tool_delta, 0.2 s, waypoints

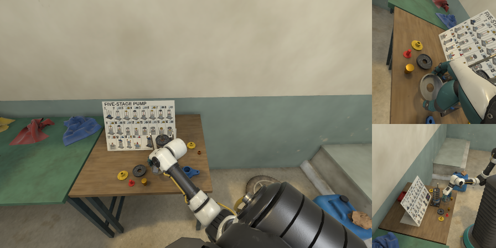R -137 670 442, 0 100 0, -83 0 55, 66, tips 14 7 124, 24 87 126, 6 88 125, -11 42 56, -22 42 51. Base. Head -42 41. Camera 756, 0 65 76, 100 0 0

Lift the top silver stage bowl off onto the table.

R501499547500500498486t501513500i499492500m500494499r500500500l500500500 B500501500 E504500
